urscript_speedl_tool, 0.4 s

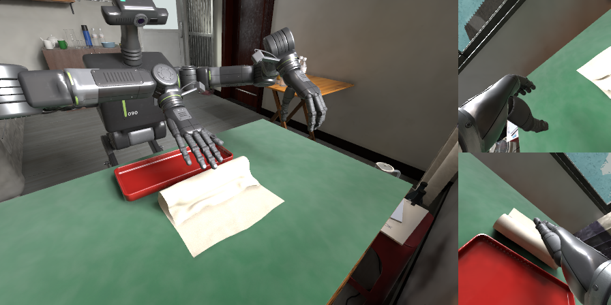R -77 308 462, 12 98 -15, 59 -19 -78, 31, tips 57 103 75, 27 144 96, 4 154 102, -18 145 97, -39 120 89. L 202 229 547, 5 100 -7, -60 9 79, 80, tips 15 1 125, 21 -95 126, 4 -94 126, -13 -95 122, -28 -95 107. Base. Camera 368, 2 53 85, 100 -3 0

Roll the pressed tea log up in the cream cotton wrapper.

speedl(in_tool([-0.006, -0.017, 0.094, 0.00, 0.00, 0.00]), a=5) # right
rq_move(180) # right
set_thumb([-0.005, 0.002, -0.001]) # right
set_index([-0.001, -0.003, 0.002]) # right
set_middle([0.000, 0.000, 0.000]) # right
set_ring([0.000, 0.000, 0.000]) # right
set_little([0.000, 0.000, 0.000]) # right
speedl(in_tool([0.000, 0.000, 0.000, 0.00, 0.00, 0.00]), a=5) # left
rq_move(3) # left
set_thumb([0.000, 0.007, 0.000]) # left
set_index([0.000, -0.010, 0.000]) # left
set_middle([0.000, -0.006, 0.000]) # left
set_ring([0.000, -0.010, 0.000]) # left
set_little([0.000, -0.005, -0.001]) # left
set_base([0.000, 0.000, 0.000])
